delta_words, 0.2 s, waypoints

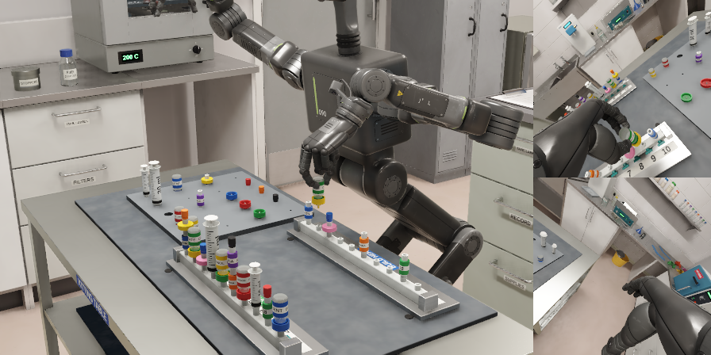R -270 260 2210, 0 100 0, -87 0 -50, 96, tips 15 -12 123, 21 106 124, 4 106 125, -13 107 122, -28 104 102. L 95 527 1465, -4 100 2, 89 2 46, 14, tips 14 -31 124, 24 -62 125, 5 -59 125, -10 -43 56, -22 -42 51. Base. Camera 1534, -1 33 94, 100 2 0

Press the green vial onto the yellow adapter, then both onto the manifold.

R right 0 tipaway 0 L right 2 down 25 near 4 tipaway 0 close 14t503474490i497514495m500512493r500500500l500500500
